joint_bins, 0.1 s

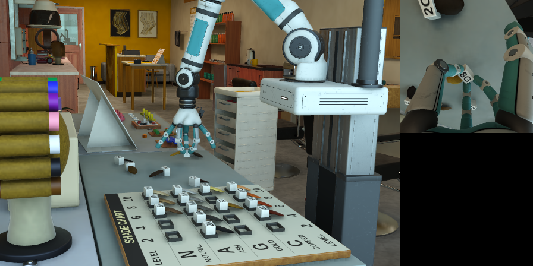R joints 33 36 127 0 16 -117, 392 -216 57, 0 0 -100, 10 100 0, 27, tips 0 -22 145, 99 -32 139, 12 18 146, -12 18 146, -100 -33 140. Torso joints 835. Base. Camera 684 1479 433, -19 -96 -18, -98 19 2

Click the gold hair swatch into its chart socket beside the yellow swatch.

120 122 134 128 129 157 21 128 128 128 127 128 129 128 128 128 127 128 128 128 128 128 128 128 128 128
